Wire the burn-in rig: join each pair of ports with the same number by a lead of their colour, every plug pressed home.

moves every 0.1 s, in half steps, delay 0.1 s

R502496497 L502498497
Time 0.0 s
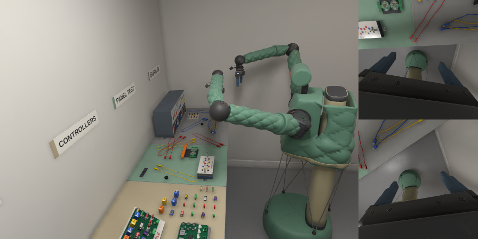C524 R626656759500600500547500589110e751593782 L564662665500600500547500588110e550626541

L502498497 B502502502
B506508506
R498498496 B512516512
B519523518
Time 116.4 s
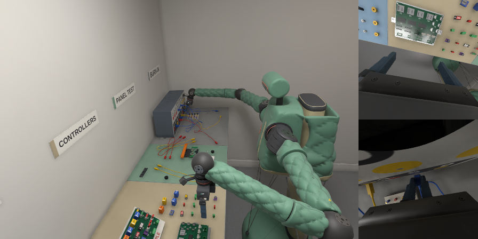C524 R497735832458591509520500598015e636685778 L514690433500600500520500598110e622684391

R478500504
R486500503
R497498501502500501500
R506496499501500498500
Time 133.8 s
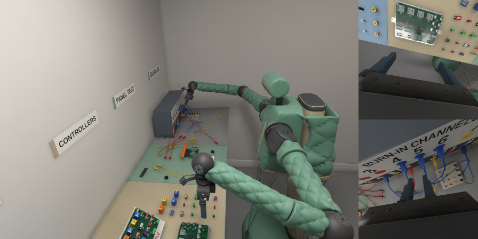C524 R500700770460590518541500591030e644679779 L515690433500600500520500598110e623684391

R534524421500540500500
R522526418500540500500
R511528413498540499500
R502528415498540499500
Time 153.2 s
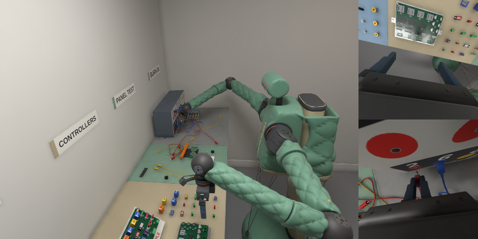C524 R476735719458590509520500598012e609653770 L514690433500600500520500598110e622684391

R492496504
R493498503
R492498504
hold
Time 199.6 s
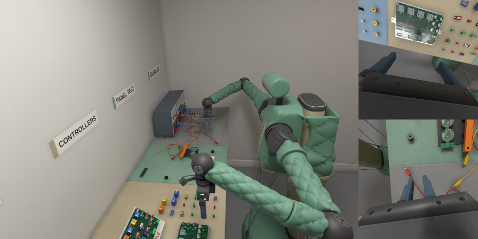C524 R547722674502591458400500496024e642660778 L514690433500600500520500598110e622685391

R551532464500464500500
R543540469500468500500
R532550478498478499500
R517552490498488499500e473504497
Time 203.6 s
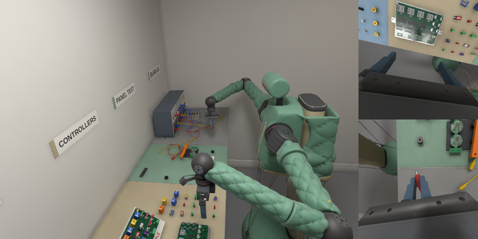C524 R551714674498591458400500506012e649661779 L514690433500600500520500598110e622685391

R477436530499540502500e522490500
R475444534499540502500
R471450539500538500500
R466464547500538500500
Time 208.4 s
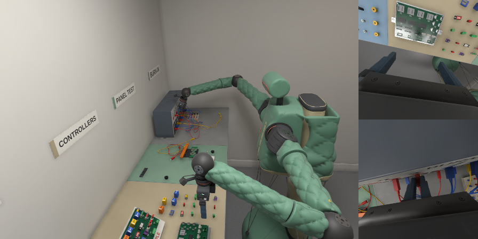C524 R479708749457590509520500598012e625650774 L514690433500600500520500598110e622684391

hold
R495500504501500503500
R503498502500500500500
R504498501500500500500
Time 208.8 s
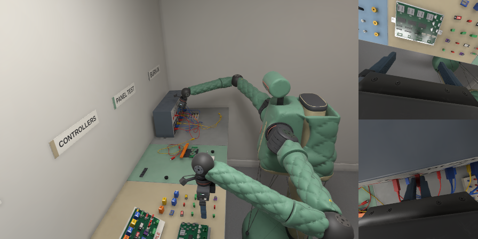C524 R479708749457590509520500598012e625650774 L514690433500600500520500598110e622684391

hold
hold
R503498499500500500512
hold
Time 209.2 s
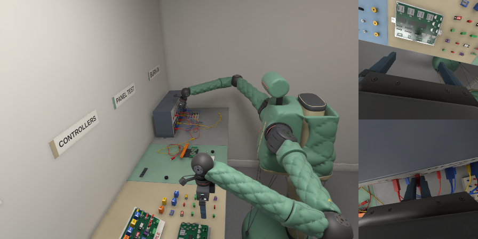C524 R479708749458590509520500598012e625650774 L514690433500600500520500598110e623684391

hold
hold
R507488500
R513474499
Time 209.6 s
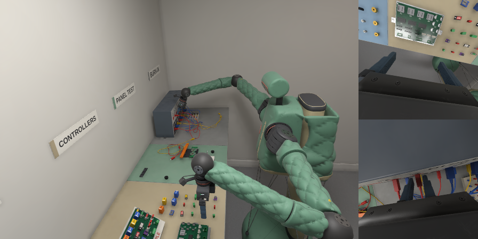C524 R479707749458590509520500598024e626650774 L514690433500600500520500598110e623684391

R521462490499506502500
R528458473499514502500
R529468454500524500500e494476494
R522492442500534500500
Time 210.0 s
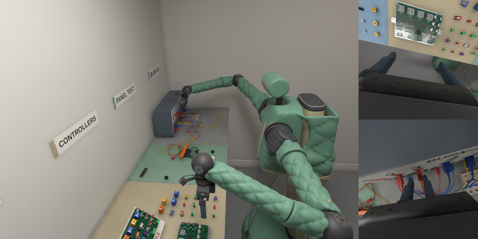C524 R484700745458590512527500596024e628647774 L514690433500600500520500598110e623684391

R515514435500538500507
R512524433498540499500
R512524433498540499500e442476478
R513522434500540500500e439476476
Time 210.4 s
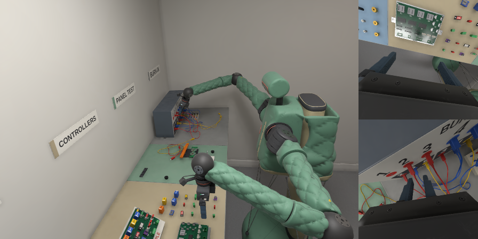C524 R486703731463590523553500585031e620643771 L514690433500600500520500598110e622684391

R514520432500540500500e436476474
R514522432498540499500e433480471
R514522432498540499500e429480466
R514524432500540500500e427484465
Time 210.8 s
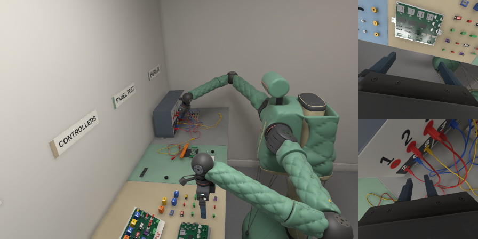C524 R489708717472590532575500566031e608639766 L514690433500600500520500598110e622685391

R513522434500538500500e428484463
R514522432500538500500e428484461
R516524434498540499500e425488457
R514522432498540499500e425490454
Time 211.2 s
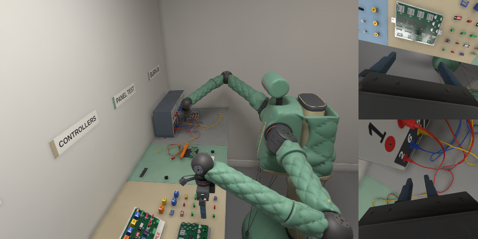C524 R491713702482590539591500542031e594635759 L514690433500600500520500598110e622685391

R515522431500540500500
R515522431500540500500
R515522431499540502500
R514522432499538502500e433504452
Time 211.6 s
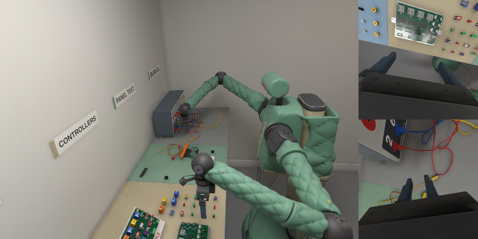C524 R494719687495590543599500513031e581635750 L514690433500600500520500598110e622685391

R513528434498538499500e434504451
R514538437498536499500
R511546452500528500500
R508554474500516500500
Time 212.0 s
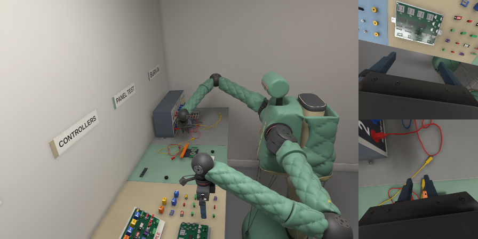C524 R496726673506590543599500486031e569637741 L514690433500600500520500598110e622685391

R505550489
R504534498
R503516499499500502500
hold
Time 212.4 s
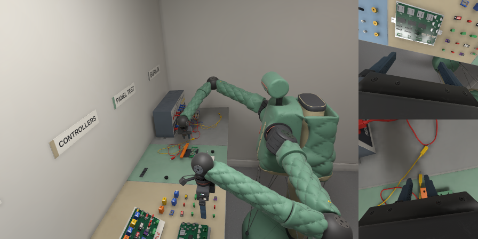C524 R497735670508590542598500482031e566641740 L514690433500600500520500598110e622685391

R502498501
hold
hold
hold
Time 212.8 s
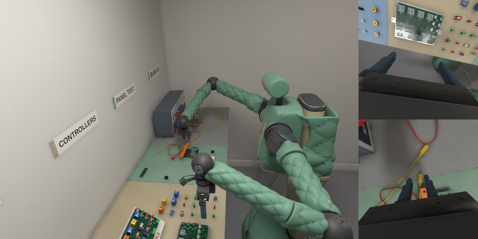C524 R496736670508590542598500482031e566641740 L514690433500600500520500598110e622685391

R503512502500498500500e488502489
R505528503500494500500
R505536503500494500500
R505540503500496500500
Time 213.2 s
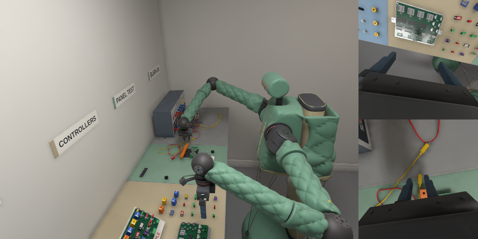C524 R497741671507590542599500484031e565643740 L514690433500600500520500598110e622685391

R503534502
R503528502
R503520502
R502514501
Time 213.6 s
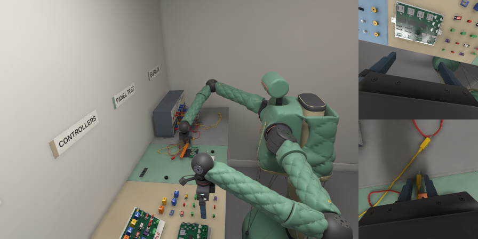C524 R497748671507590542599500485031e564647740 L514690433500600500520500598110e622685391

R502508501
hold
hold
R502498501500498500469
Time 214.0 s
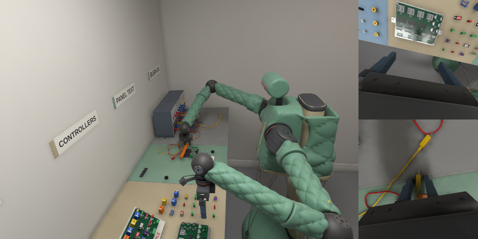C524 R497749671506590543599500485031e563648740 L514690433500600500520500598110e622685391

hold
hold
hold
hold
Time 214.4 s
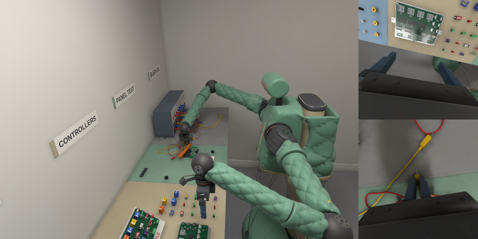C524 R497749671506590543599500486011e563648740 L514690433500600500520500598110e622685391

hold
R489492502e487498487
R473484504e483494482
R459470504e483492482
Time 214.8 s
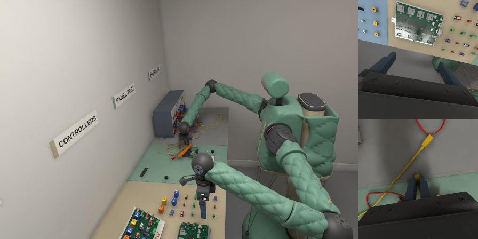C524 R494748671506590543599500486011e562646739 L514690433500600500520500598110e622685391

R452458504500496500500e483488479
R451442501502492501500e482478473
R452430499504488501500e483470472
R453420495504486501500e482466469
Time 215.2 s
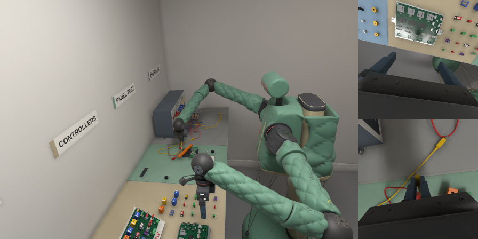C524 R484737671504590544600500491011e561641735 L514690433500600500520500598110e622685391

R455412491504484501500e484464467
R456402490506482502500e486460467
R456398490507482500500e487456465
R456394487507480500500e487456462
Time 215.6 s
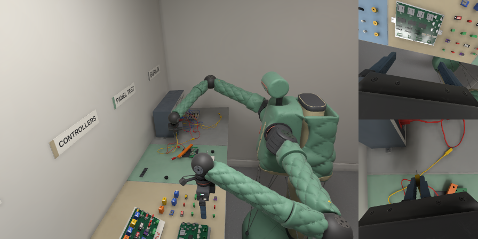C524 R474718669498588548600500503011e560632730 L514690433500600500520500598110e623684391

R456392487506480502500e490454462
R459398489506480502500e491458463
R457392488508478503500e490458462
R457392488508478503500e490462462
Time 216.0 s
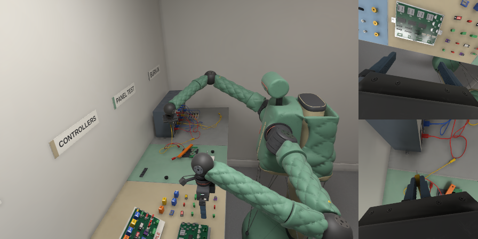C524 R464695666490585551598500519011e560621723 L514690433500600500520500598110e622685391

R457394488506480502500e491462460
R459392489508478503500e492462461
R462392491508478503500e496464466
R466390494508476503500e500466468
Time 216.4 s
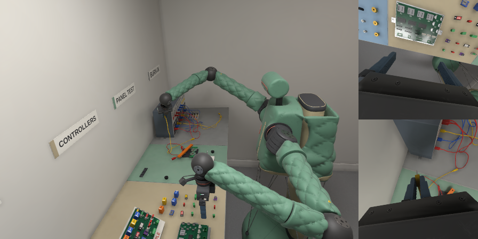C524 R455673663481582553594500534011e560612718 L514690433500600500520500598110e623684391

R468386498507474504500e505466472
R472388503507474504500e507468478
R476384503507472504500e509466480
R479388505507472504500e510470482
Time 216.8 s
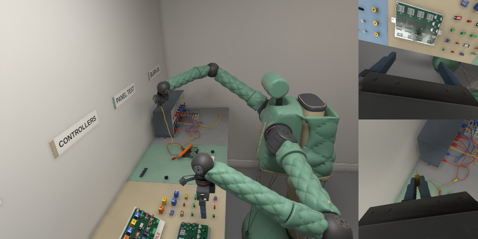C524 R448650663469579552586500552011e564604715 L514690433500600500520500598110e622685391

R479384505507472507500e512472486
R481386507507472507500e511474488
R481384507506470506500e509476487
R481386507506470506500e507480486
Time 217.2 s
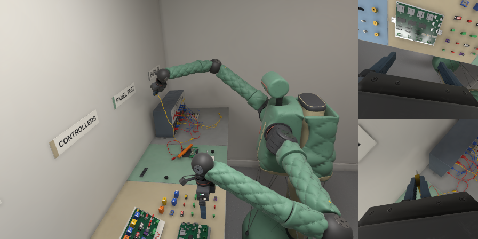C524 R443626663455575548573500568011e569597714 L514690433500600500520500598110e622684391

R481382507506472506500e506482485
R483386503506472506500e502482482
R484386502504472508500e501482481
R487388498504472508500e499484480
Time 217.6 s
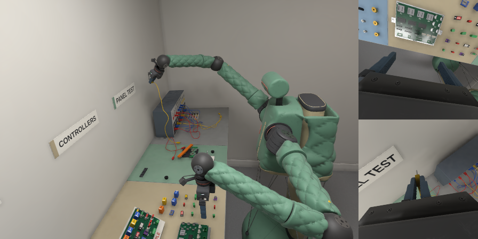C524 R439602664442572540557500582011e573592712 L514690433500600500520500598110e622684391

R489384498504472508500e497486476
R492380494504470508500e495484472
R493386493503472507500e492486468
R496388492503474507500e489486466
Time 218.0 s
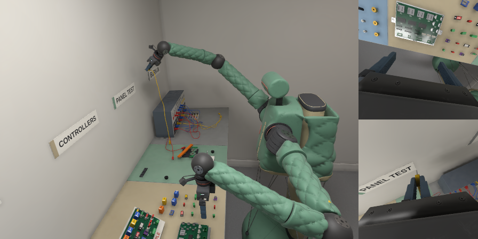C524 R436578662432568528538500592011e574588709 L514690433500600500520500598110e622684391

R498398492502476508500e487488465
R500414490501480506500e484490463
R502432494501484506500e482494469
R502454497501488503500e484498474
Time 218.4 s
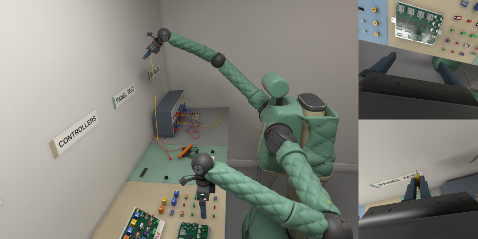C524 R435559660426565518524500597011e574585704 L514690433500600500520500598110e622684391

R503470499501492503500e486500478
hold
hold
hold
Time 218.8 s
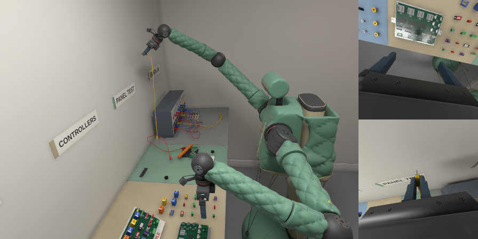C524 R435556660425564516520500598011e574585703 L514690433500600500520500598110e622685391

hold
hold
R505496503
hold
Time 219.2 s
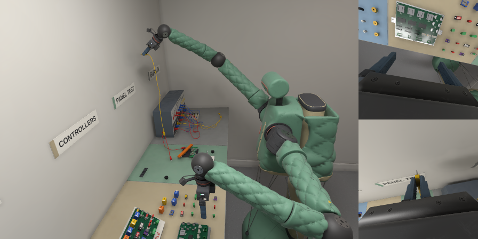C524 R435556660425564516520500598011e574585703 L514690433500600500520500598110e622685391

hold
R505498503
hold
hold
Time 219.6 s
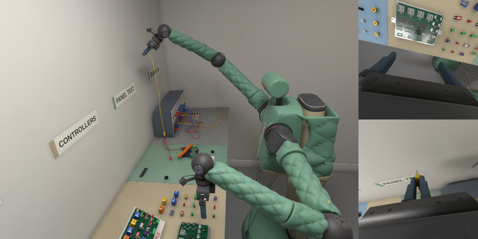C524 R435556660425564516520500598011e574585703 L514690433500600500520500598110e622685391

hold
hold
hold
hold
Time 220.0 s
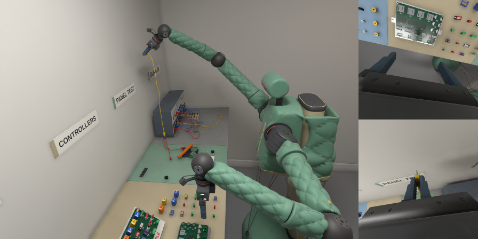C524 R435556660425564516520500598011e574585703 L514690433500600500520500598110e622685391

hold
hold
hold
hold
